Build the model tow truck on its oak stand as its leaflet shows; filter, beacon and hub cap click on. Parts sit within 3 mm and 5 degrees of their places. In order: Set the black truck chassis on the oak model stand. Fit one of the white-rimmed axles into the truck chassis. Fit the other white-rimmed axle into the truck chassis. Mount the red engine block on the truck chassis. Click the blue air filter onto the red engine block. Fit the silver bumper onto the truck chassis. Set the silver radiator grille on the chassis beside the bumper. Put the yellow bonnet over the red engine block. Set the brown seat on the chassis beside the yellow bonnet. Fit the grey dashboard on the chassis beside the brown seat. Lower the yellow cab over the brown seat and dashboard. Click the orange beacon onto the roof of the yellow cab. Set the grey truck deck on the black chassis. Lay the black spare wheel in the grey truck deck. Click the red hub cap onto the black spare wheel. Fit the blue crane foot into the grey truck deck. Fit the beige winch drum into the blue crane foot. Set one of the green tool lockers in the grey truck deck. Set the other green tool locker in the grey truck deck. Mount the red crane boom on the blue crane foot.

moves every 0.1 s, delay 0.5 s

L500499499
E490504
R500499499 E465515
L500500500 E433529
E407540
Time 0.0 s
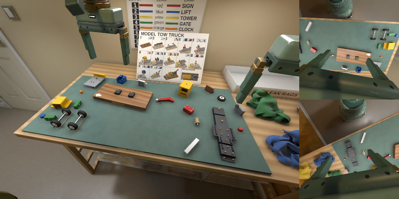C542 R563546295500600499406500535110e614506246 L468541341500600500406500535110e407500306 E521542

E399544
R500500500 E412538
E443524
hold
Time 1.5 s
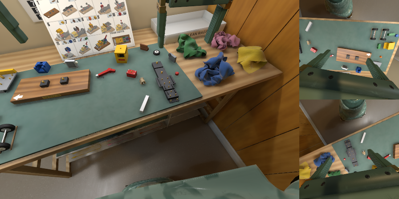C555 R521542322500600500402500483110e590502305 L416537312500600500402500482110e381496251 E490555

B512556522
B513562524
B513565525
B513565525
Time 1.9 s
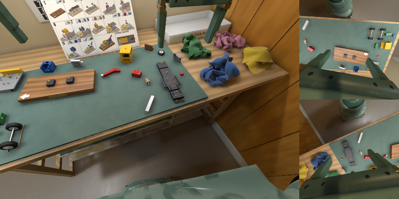C555 R521542322500600500402500483110e589502305 L416537312500600500402500482110e381496251 E490555

B513562524
B512557522
B511549520
B509540516
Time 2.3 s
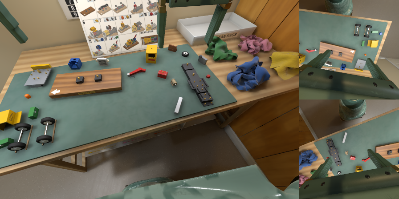C555 R521542322500600500402500483110e589502305 L416537312500600500402500482110e381496251 E490555

B506530511
B504518507
hold
hold
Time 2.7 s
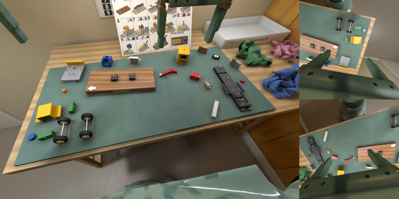C555 R521542322501600500402501483110e590502305 L416537312500600500402500482110e382496251 E490555

hold
hold
hold
hold
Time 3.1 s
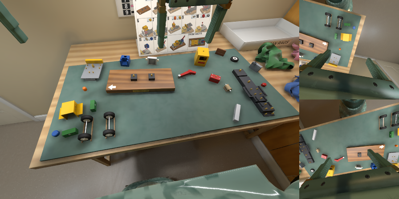C555 R521542322501600500402501483110e590502305 L416537312501600500402500482110e382496251 E490555

hold
R510500502500509500460 L491500497500509500490e497500494
R520500504500520500460 L480500494500519500500e492504489
R530500506500530500460 L472501490500529500500e486512486
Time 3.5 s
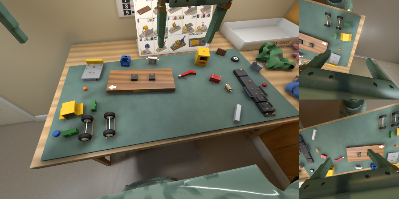C555 R521542322500600500402500483110e590502305 L416537312500600500402500482110e381496251 E490555

R538500508500537500486 L469503487500536500500e483517484
R541501509500541500500 L472506483500539501500
R542502509500541500500 L477509480500540501500
R542503509500541499500 L484514476500540501500
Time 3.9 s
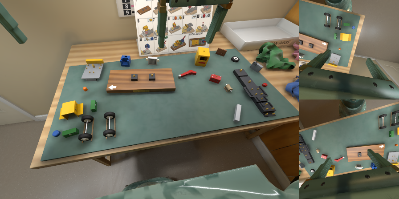C555 R523542322500600500401500487110e591502304 L414537312500600500401500487100e381496250 E490555

R542503509500541499500 L490519473500539500500
R542505509500541499500 L497528470500539500500
R542506509500541500500 L502536469499538501500
R542508509500542500500 L507545471499533501500
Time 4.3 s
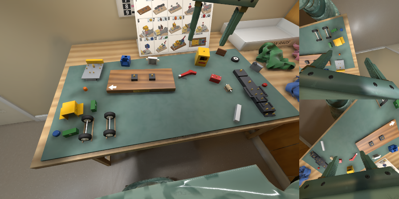C555 R537543326500600500407500538066e602506299 L402539307501600500407501536100e374503243 E490555

R541509509500541499500 L509551475499526500500
R541510510500541499500 L507554482500517500500
R541512509500541499500 L505550489500510500500
R542515509500541499500 L503539494500506500500
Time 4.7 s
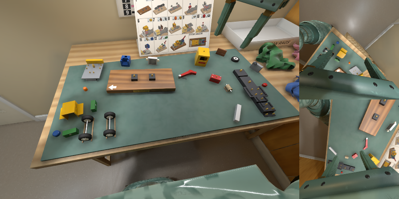C555 R555545330500600500446500584066e613511293 L398547296501600501442500582100e367515234 E490555

R542518510500541499500 L502527497
R542521510500541499500 L501514499
R542526509500541499500 L500504499
R541533509500540499500
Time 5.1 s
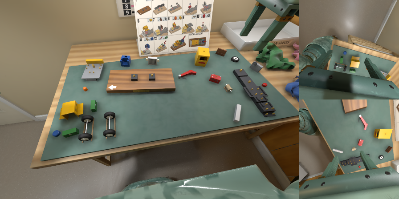C555 R572548334499600500504500600066e621516286 L401568285500600500478500598100e363528226 E490555

R539539508500539499500
R536547508501535499500
R531552507501530499500
R522554505501521500500
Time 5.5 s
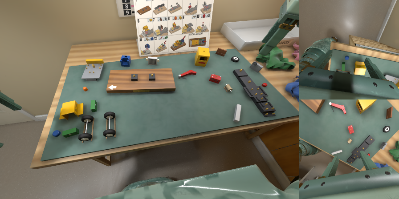C555 R590556339499600499561501579066e626523280 L402581284500600500484500599100e363532223 E490555

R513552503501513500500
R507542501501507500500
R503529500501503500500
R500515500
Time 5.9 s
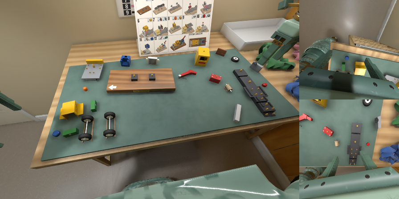C555 R606572343500600499594501533066e630531276 L402581284500600500483500599100e363532223 E490555

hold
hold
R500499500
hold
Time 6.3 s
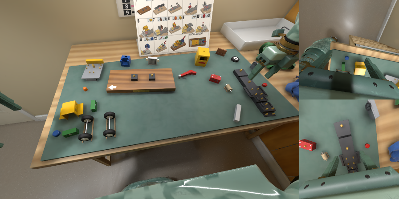C555 R613594344499600499600501510066e631536274 L402581284500600500483500599100e363532223 E490555

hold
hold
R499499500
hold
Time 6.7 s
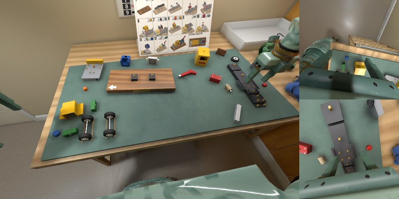C555 R613598344499600500600501509066e631537274 L402581284500600500483500599100e363532223 E490555

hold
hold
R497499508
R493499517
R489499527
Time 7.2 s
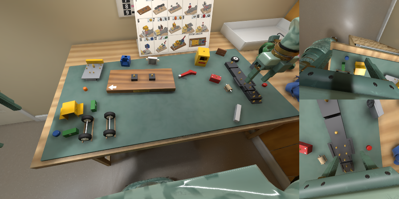C555 R613597344499600500600501509066e631537274 L402581284500600500483500599100e363532223 E490555

R488499532e482497530
R490499527e483497527
R493499518e488497517
R496500508
R499499502
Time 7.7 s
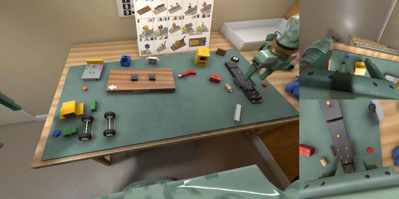C555 R612597348499600500600501510066e629536278 L402581284500600500483500599100e363532223 E490555

hold
hold
R500511500
R500521499501501499500
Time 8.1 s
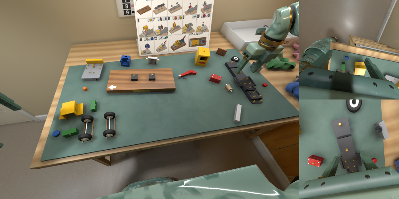C555 R608597359499600499600501510066e622535288 L402581284500600500483500599100e363532223 E490555

R500521499 L500500500
R500515499
R500508499
hold
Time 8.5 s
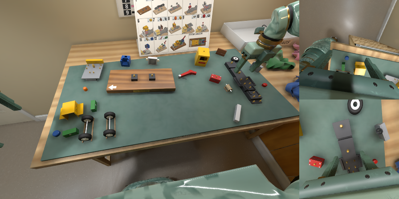C555 R607597360499600500600501510066e622535289 L402581284500600500483500599100e363532223 E490555

R500500500
R500500500500500500460
R500500499500500500460
R500499499500500500460
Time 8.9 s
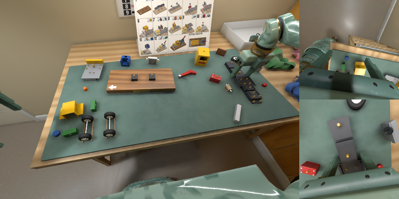C555 R607606359500600500600500509066e622538289 L402581284500600500483500599100e363532223 E490555

R500499499500500500490
R500499500500500500490
R500499500500500500490
hold
hold
